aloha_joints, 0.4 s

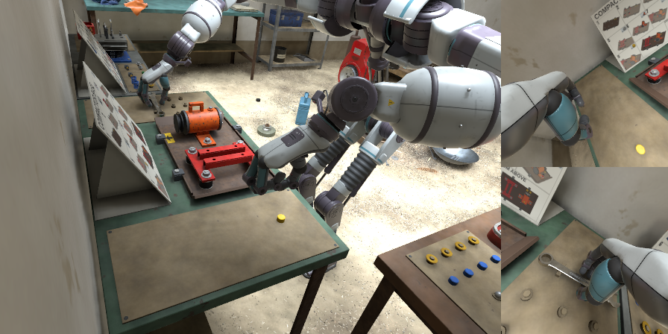R joints 114 69 -117 104 45 -38 62, 720 -414 24, 0 0 -100, 100 0 0, 32, tips 21 32 153, 33 84 155, 9 84 154. L joints 91 82 -74 119 61 -54 40, 650 417 173, 0 0 -100, -100 9 0, 10, tips 24 -37 133, 26 -80 135, 9 -54 93. Torso joints 454. Base. Camera 979 856 608, -42 -70 -57, -89 44 12
[1.593, 1.436, -1.286, 2.075, 1.058, -0.940, 0.696, 0.08, 0.024, -0.037, 0.133, 0.026, -0.080, 0.135, 0.009, -0.054, 0.093, 1.994, 1.200, -2.035, 1.819, 0.787, -0.663, 1.088, 0.27, 0.021, 0.032, 0.153, 0.033, 0.084, 0.155, 0.009, 0.084, 0.154, 0.454, 0.000, 0.000, 0.000]

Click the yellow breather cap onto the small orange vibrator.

[1.567, 1.462, -1.300, 2.094, 1.128, -0.850, 0.525, 0.11, 0.024, -0.033, 0.133, 0.026, -0.083, 0.135, 0.009, -0.054, 0.092, 2.118, 1.287, -2.046, 1.904, 0.913, -0.722, 0.948, 0.27, 0.022, 0.032, 0.153, 0.033, 0.084, 0.154, 0.009, 0.084, 0.154, 0.453, 0.000, 0.000, 0.000]
